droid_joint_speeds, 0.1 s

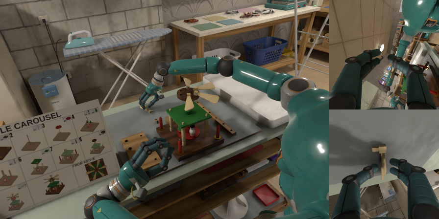R joints 105 71 -73 58 -86 61 140, 741 -410 42, 46 7 -89, 55 76 34, 24, tips 0 -21 145, 12 20 147, -12 20 147. L joints 110 54 -92 61 31 112 88, 498 107 253, -66 -62 42, -39 -19 -90, 15, tips 0 17 146, 12 -16 146, -12 -16 146. Torso joints 347. Base. Camera 367 531 671, 24 -80 -55, -97 -23 -8

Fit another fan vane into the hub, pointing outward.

[-0.01, -0.01, 0.00, -0.02, 0.00, -0.01, -0.02, 0.81, 0.000, 0.000, 0.000, 0.000, 0.000, 0.000, 0.000, 0.000, 0.000, 0.00, 0.00, 0.00, 0.00, 0.00, 0.00, 0.00, 0.88, 0.000, 0.000, 0.000, 0.000, 0.000, 0.000, 0.000, 0.000, 0.000, 0.000, 0.000, 0.000, 0.00]
